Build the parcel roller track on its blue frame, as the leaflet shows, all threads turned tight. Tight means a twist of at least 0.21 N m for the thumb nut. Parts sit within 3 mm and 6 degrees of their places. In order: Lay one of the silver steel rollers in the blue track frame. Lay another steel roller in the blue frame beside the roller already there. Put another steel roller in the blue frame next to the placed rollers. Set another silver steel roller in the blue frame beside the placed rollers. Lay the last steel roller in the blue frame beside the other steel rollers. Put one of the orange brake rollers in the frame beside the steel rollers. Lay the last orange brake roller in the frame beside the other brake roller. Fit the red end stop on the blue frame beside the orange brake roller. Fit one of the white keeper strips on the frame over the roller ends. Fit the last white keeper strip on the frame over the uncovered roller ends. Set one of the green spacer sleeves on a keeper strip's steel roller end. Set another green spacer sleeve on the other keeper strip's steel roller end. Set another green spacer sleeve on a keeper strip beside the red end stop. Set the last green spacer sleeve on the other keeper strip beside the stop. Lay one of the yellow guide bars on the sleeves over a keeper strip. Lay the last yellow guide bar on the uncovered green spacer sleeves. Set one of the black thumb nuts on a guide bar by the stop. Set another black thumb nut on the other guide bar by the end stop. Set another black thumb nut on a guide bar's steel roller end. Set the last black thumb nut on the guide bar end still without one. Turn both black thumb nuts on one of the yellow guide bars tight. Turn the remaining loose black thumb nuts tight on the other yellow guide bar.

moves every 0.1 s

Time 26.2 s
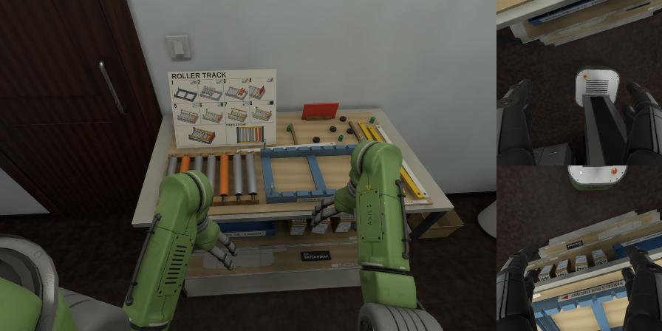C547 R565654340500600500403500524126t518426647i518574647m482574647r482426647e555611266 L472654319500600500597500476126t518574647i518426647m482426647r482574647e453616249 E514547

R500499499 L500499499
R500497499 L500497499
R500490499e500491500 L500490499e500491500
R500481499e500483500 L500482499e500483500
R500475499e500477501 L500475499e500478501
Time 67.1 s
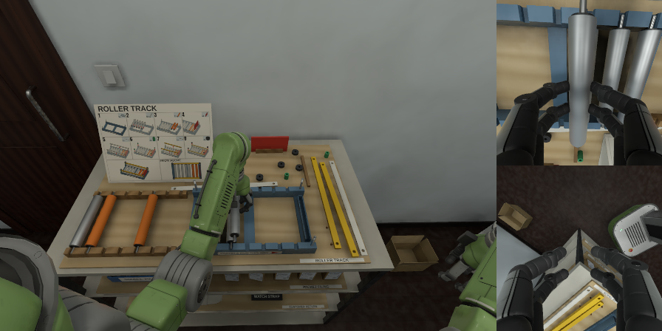C547 R628657307500600500428500430033t518475647i518524646m482524646r482476646e573610255 L489667364499600500400499497024t518520646i518481646m482480646r482520645e467631294 E514547

L533514499
L520513499
L509507499
hold
hold
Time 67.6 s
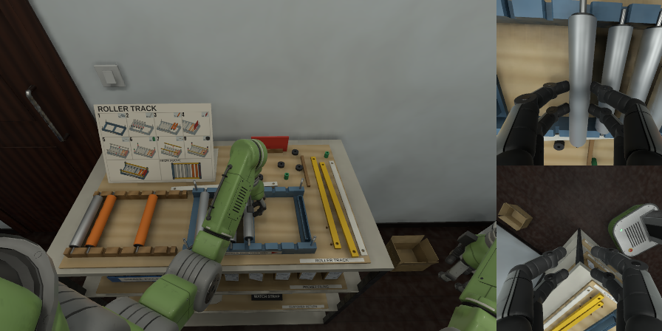C547 R628657307500600500428500430033t518475647i518524646m482524646r482476646e573610255 L500673364499600500400499497024t518520646i518481646m482480646r482520645e471634296 E514547

L498499499
hold
L498505500
L497510500501500500500
L497511500
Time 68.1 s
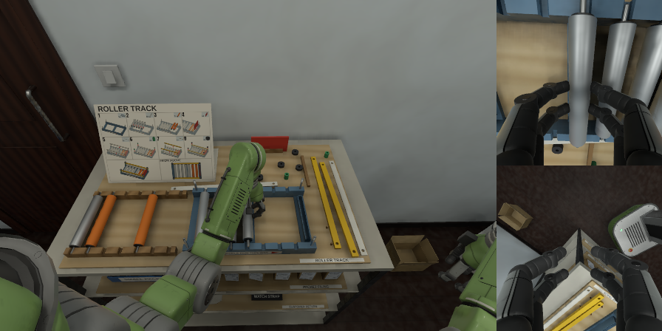C547 R628657307500600500428500430033t518475647i518524646m482524646r482476646e573610255 L499675364500600500400500497024t518520646i518481646m482480646r482520645e471635295 E514547

L498508500
L499507499
L499507499
L499505499
hold
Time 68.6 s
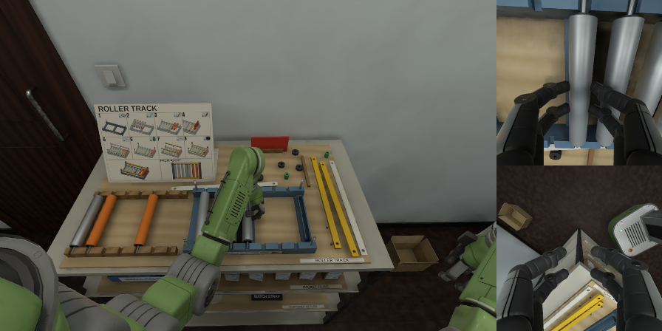C547 R628657308500600500428500430033t518475647i518524646m482524646r482476646e574610255 L499679364500600501400500497024t518521646i518481646m482480646r482520645e470636295 E514547

hold
L500501499500500499500
hold
hold
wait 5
L499499499500500500500
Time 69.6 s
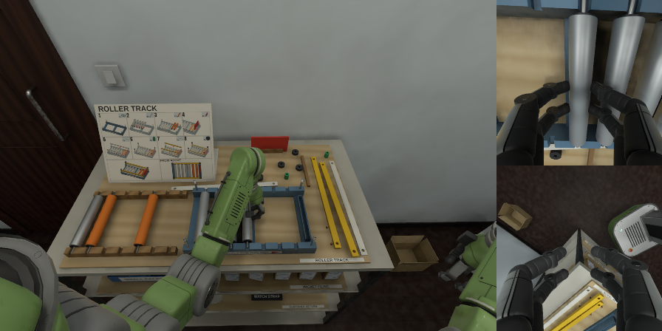C547 R628657308500600500428500430033t518475647i518524646m482524646r482476646e574610255 L499679365499600502400499497024t518521646i518481646m482480646r482520645e470636295 E514547

hold
hold
hold
hold
hold
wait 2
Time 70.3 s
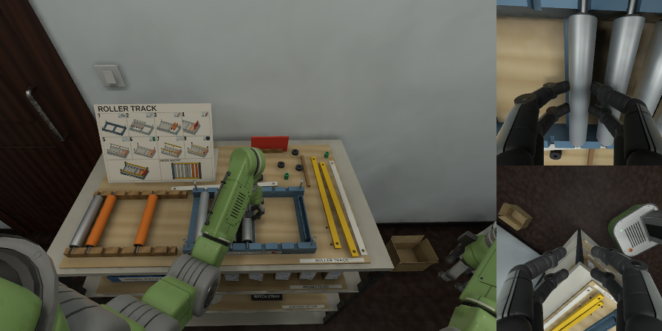C547 R628657307500600500428500430033t518475647i518524646m482524646r482476646e573610255 L499679364499600502400499497024t518521646i518481646m482480646r482520645e470636294 E514547

hold
Lt500481492i500527488m500527488r500473488
Lt500498499i500503499m500503499r500497499
Lt500501500i500499500m500499500r500501500
Lt500501500i500499500m500499500r500501500
Lt500501500i500499500m500499500r500501500
hold
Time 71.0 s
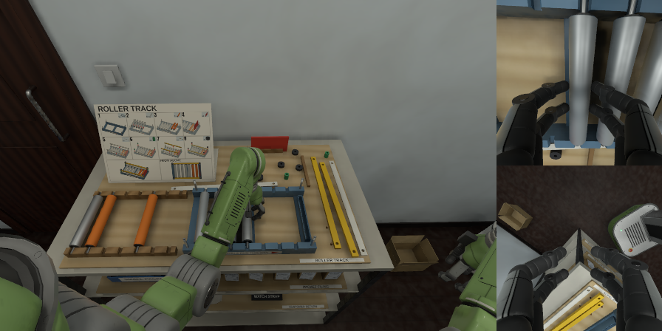C547 R628657307500600500428500430033t518475647i518524646m482524646r482476646e573610255 L499679364499600502400499497029t518523646i518478646m482478646r482523646e470636294 E514547

L497494499
L494482498500500499500
L483477498i500499500m500499500
L464482498i500498500r500501500
L449491497499499500500t500501500m500498500
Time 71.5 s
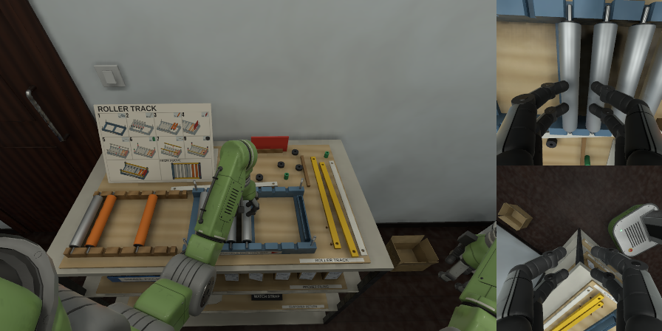C547 R628657307500600500428500430033t518475647i518524646m482524646r482476646e573610255 L491672364500600502400500497030t518524646i518477646m482477646r482523646e467635294 E514547

L443497497i500498500r500502500
L442501497
L443502497
L443501498
L444501498
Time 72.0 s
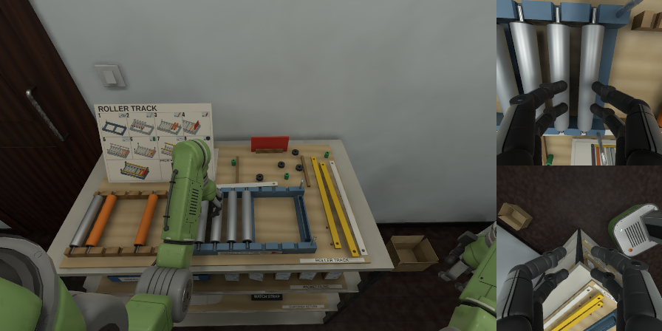C547 R628657308500600500428500430033t518475647i518524646m482524646r482476646e574610255 L462672363501600501400501496033t518525646i518475646m482475646r482525646e457635289 E514547

L444501497
L443501497
L443502497499500500500
L443502497
L444502497
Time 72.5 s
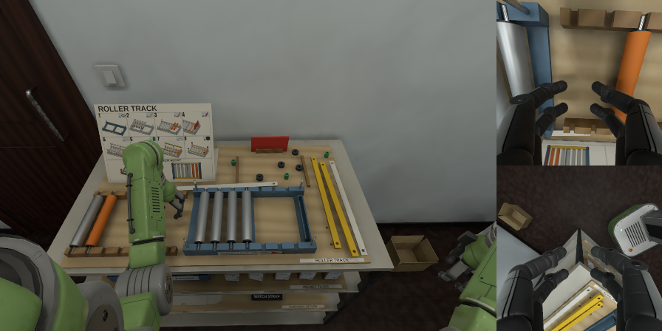C547 R628657308500600500428500430033t518475647i518524646m482524646r482476646e574610255 L432673362502600500400502496033t518525646i518475646m482475646r482525646e447634290 E514547

L444501497
L444501497
L444501497
L444502497
L444501497
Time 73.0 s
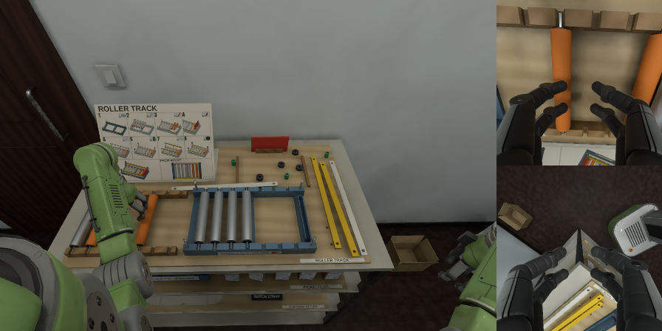C547 R628657308500600500428500430033t518475647i518524646m482524646r482476646e574610255 L402674361502600500400502497033t518525646i518475646m482475646r482525646e436631294 E514547

L444501497500500501500
L444501497
L446501497
L449500497
L457500497
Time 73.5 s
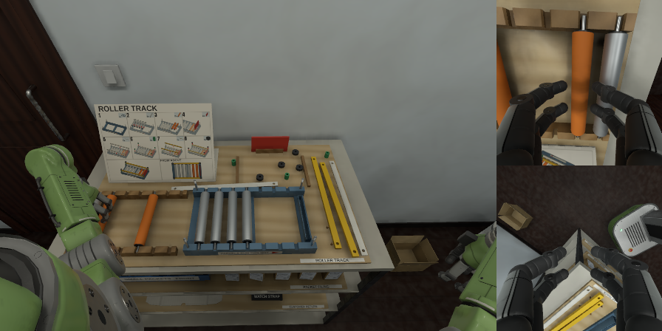C547 R628657308500600500428500430033t518475647i518524646m482524646r482476646e574610255 L374675359502600499400502497033t518525646i518475646m482475646r482525646e420624300 E514547

L468501498
L481501499
Le495490503
L500499499
hold
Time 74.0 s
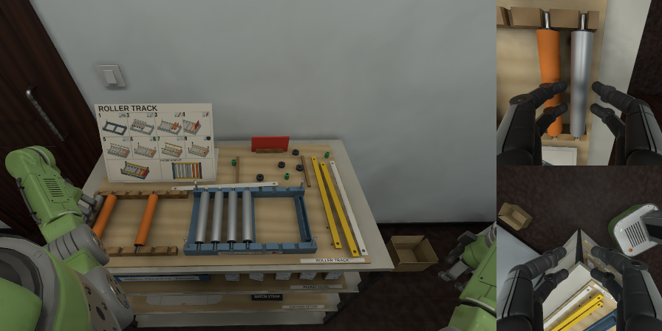C547 R628657308500600500428500430033t518475647i518524646m482524646r482476646e574610255 L364676359501600500400501497033t518525646i518475646m482475646r482525646e415620302 E514547

hold
hold
L500503504
L500506508500501501500
L500509506
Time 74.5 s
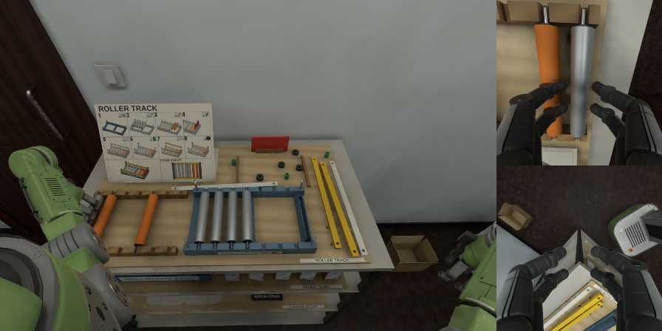C547 R628657308500600500428500430033t518475647i518524646m482524646r482476646e574610255 L364677360501600500400501497033t518525646i518475646m482475646r482525646e414619303 E514547

L500510501
L501510499
L501509498
hold
L501502498i500499501m500499501r500500501
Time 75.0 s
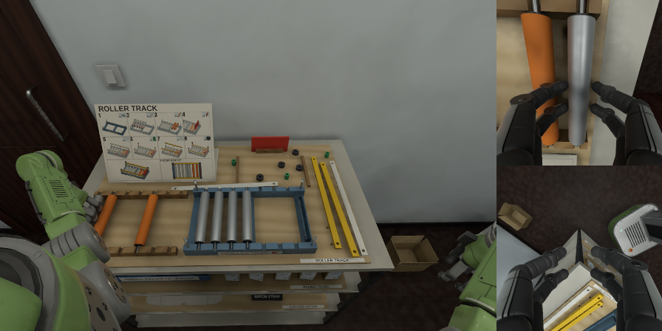C547 R628657308500600500428500430033t518475647i518524646m482524646r482476646e574610255 L364682362500600500400500497032t518525646i518477646m482476646r482525646e414620304 E514547

Li500498501m500498501
hold
Li500498501
Li500497501
Lm500498501
hold
Lm500498501
Lm500498500
hold
Li500497501m500497500
hold
Li500496500
Lt500498500i500503500m500503500r500496499
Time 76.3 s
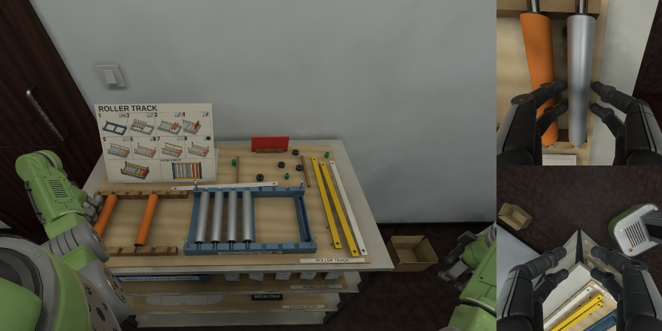C547 R628657308500600500428500430033t518475647i518524646m482524646r482476646e574610255 L363682362500600500400500497033t518525646i518476647m482475647r482525647e414620304 E514547

L503502499t500496501i500505500m500505500r500494500
L503503499t500496500i500505500
L502503498t500498500i500499500m500499500r500499500
Lt500486495i500519493m500519493r500480492
L501504498t500474488i500536481m500536481r500463480
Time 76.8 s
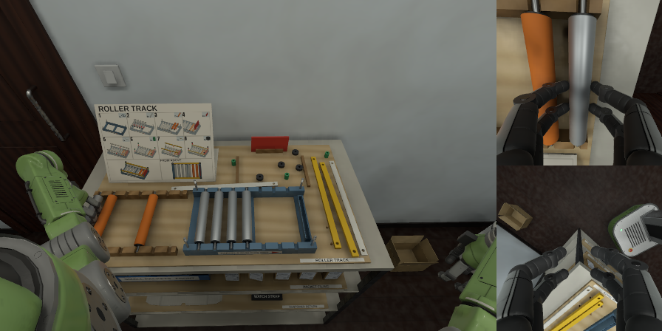C547 R628657308500600500428500430033t518475647i518524646m482524646r482476646e574610255 L363682362500600500400500497026t518522647i518479646m482479646r482521647e414620304 E514547

Lt500467482i500546471m500546471r500454471
hold
Lm500544472
L502500498i500544472
L502489498
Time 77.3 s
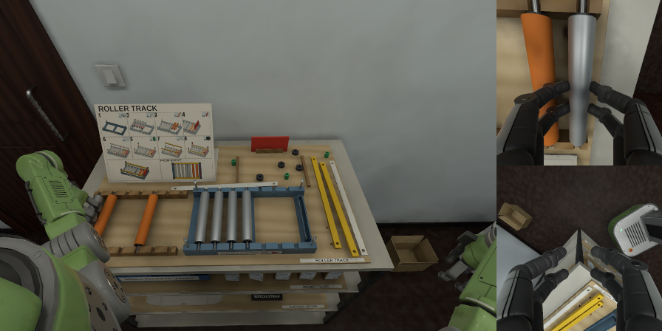C547 R628657308500600500428500430033t518475647i518524646m482524646r482476646e574610255 L364682361500600500400500497023t518520646i518481646m482480646r482520646e414620304 E514547

L505477499
L517467500
L533467499
L547475499
L554484500
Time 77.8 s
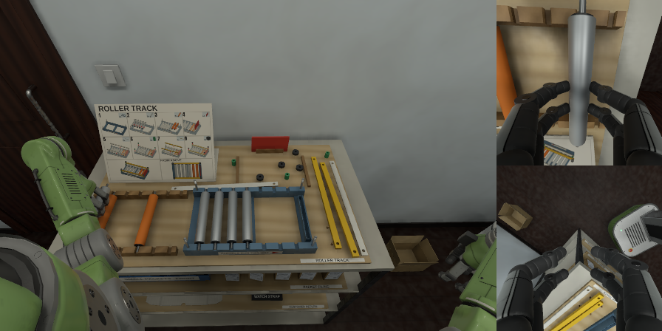C547 R628657307500600500428500430033t518475647i518524646m482524646r482476646e574610255 L378669362499600500400499497023t518520646i518480646m482480646r482519646e422622301 E514547

L556489500
L556489501
L556490501
L556490500
L557489500
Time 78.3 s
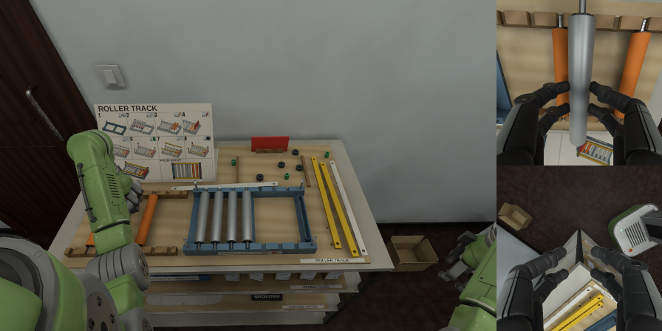C547 R628657307500600500428500430033t518475647i518524646m482524646r482476646e574610255 L407664362499600500400499497023t518520646i518480646m482480646r482519646e436626296 E514547

L557489500
L557489500
L556489500
L556490500
L556490500
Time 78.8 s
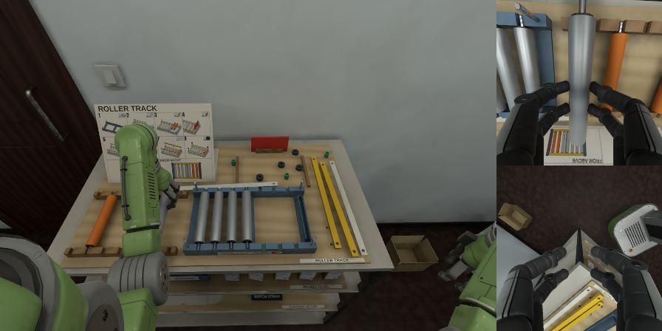C547 R628657308500600500428500430033t518475647i518524646m482524646r482476646e574610255 L437660363499600500400499497023t518520646i518480646m482480646r482519646e448625292 E514547

L556490500
L556491501
L556498500
L555505500
L554510500
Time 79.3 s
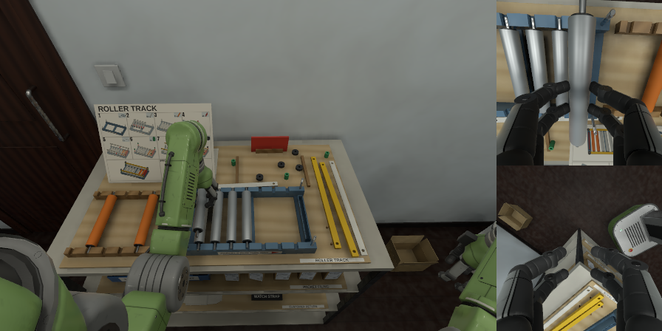C547 R628657308500600500428500430033t518475647i518524646m482524646r482476646e574610255 L466659363499600500400499497023t518520646i518480646m482480646r482519646e458624292 E514547

L554511500
L554512500
L554512500
L554511500
L553511500
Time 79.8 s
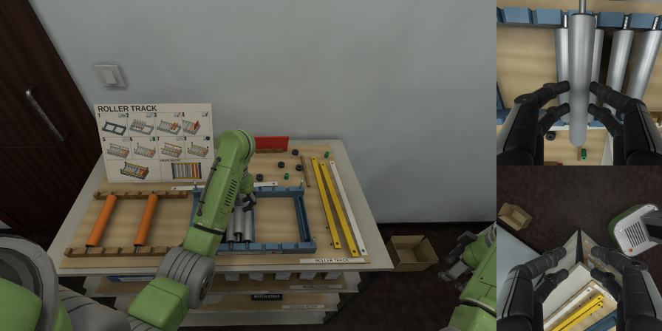C547 R628657307500600500428500430033t518475647i518524646m482524646r482476646e573610255 L495666364499600499400499497023t518520645i518480646m482480646r482519646e468629295 E514547

L549512500
L543513500
L531513500
L518511499
L506506499
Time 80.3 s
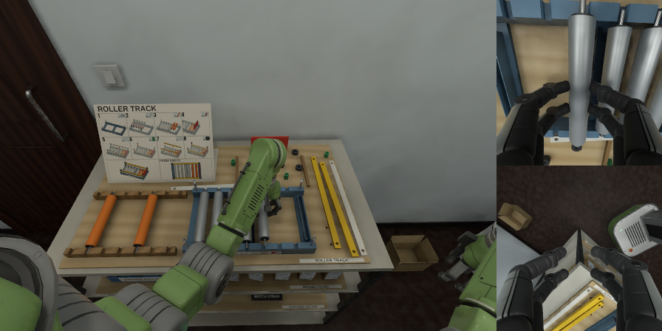C547 R628657307500600500428500430033t518475647i518524646m482524646r482476646e573610255 L512673364499600499400499497023t518520645i518480646m482480646r482519646e477632298 E514547

L500501499
hold
hold
hold
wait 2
L498498500
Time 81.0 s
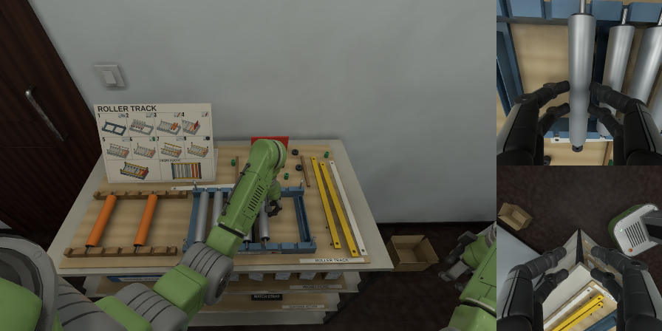C547 R628657307500600500428500430033t518475647i518524646m482524646r482476646e573610255 L512674364500600500400500497023t518520645i518480646m482480646r482519646e477632298 E514547

hold
hold
hold
L496498499
L494496499500499500500
hold
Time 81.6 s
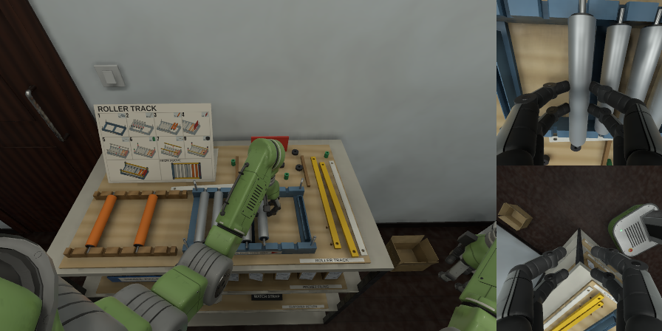C547 R628657307500600500428500430033t518475647i518524646m482524646r482476646e573610255 L511673364500600500400500497023t518520645i518480646m482480646r482519646e476632298 E514547

L497498499
hold
hold
L499504499
L500509499501501500500
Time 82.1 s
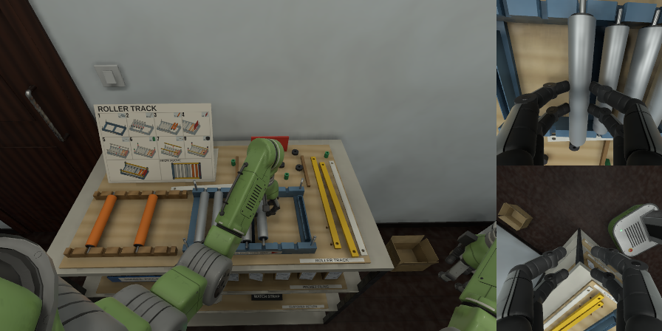C547 R628657307500600500428500430033t518475647i518524646m482524646r482476646e573610255 L510674364500600500400500496023t518520645i518480646m482480646r482519646e476632298 E514547

L500510499
L499508499
L498507499
L498507499
L499504499
